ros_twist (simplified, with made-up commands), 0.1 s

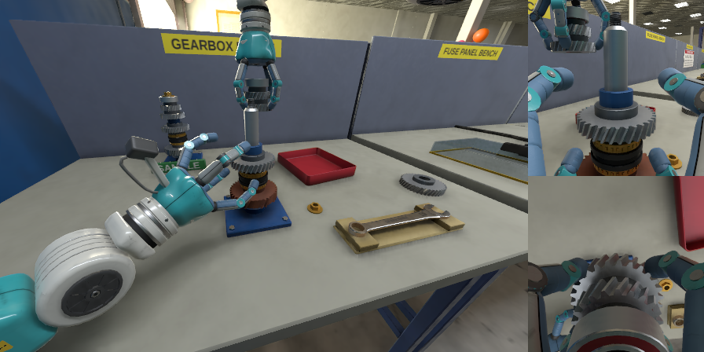R 558 -223 220, -1 0 -100, -90 -43 1, 63, tips 0 -37 122, 39 0 123, 0 40 123, -38 0 123. L 432 -117 140, 41 -88 25, -72 -14 68, 90, tips 0 52 123, 51 0 123, 0 -51 123, -51 0 123. Base. Camera 159 -41 259, 79 -40 -46, -45 -89 0

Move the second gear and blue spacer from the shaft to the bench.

right_twist: {linear: {x: 0.065, y: -0.037, z: -0.228}, angular: {x: 0.00, y: 0.00, z: 0.00}}
right_gripper: {position: 0.048}
right_thumb: {thumb_x: 0.000, thumb_y: 0.000, thumb_z: 0.000}
right_index: {index_x: 0.000, index_y: 0.000, index_z: 0.000}
right_middle: {middle_x: 0.000, middle_y: 0.000, middle_z: 0.000}
right_ring: {ring_x: 0.000, ring_y: 0.000, ring_z: 0.000}
left_twist: {linear: {x: 0.036, y: -0.078, z: 0.003}, angular: {x: -0.02, y: -0.03, z: 0.00}}
left_gripper: {position: 0.090}
left_thumb: {thumb_x: 0.000, thumb_y: 0.000, thumb_z: 0.000}
left_index: {index_x: 0.000, index_y: 0.000, index_z: 0.000}
left_middle: {middle_x: 0.000, middle_y: 0.000, middle_z: 0.000}
left_ring: {ring_x: 0.000, ring_y: 0.000, ring_z: 0.000}
cmd_vel: {linear: {x: 0.000, y: 0.000}, angular: {z: 0.00}}
